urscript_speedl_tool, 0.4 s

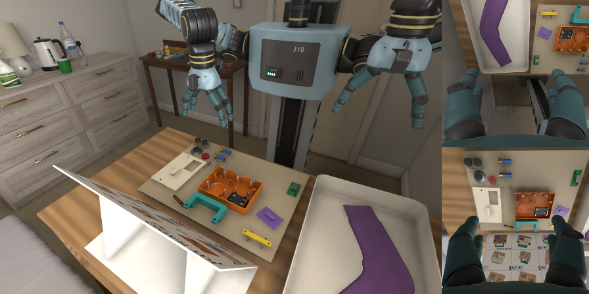R -52 296 562, 0 100 0, 85 0 -53, 112, tips 19 -66 131, 19 66 131, -19 66 131, -19 -66 131. L 293 214 396, 0 100 0, -85 0 53, 112, tips 19 66 131, 19 -66 131, -19 -66 131, -19 66 131. Base. Camera 563, -3 59 81, 100 4 0

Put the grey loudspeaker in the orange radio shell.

speedl(in_tool([0.020, -0.030, 0.037, 0.00, -0.08, -0.12]), a=5) # right
rq_move(53) # right
set_thumb([0.000, 0.038, -0.001]) # right
set_index([0.000, -0.036, -0.001]) # right
set_middle([0.000, -0.036, -0.001]) # right
set_ring([0.000, 0.036, -0.001]) # right
speedl(in_tool([-0.026, 0.047, 0.104, 0.00, -0.19, 0.00]), a=5) # left
rq_move(55) # left
set_thumb([0.000, -0.039, 0.001]) # left
set_index([0.000, 0.038, 0.001]) # left
set_middle([0.000, 0.038, 0.001]) # left
set_ring([0.000, -0.038, 0.001]) # left
set_base([0.000, 0.000, 0.000])
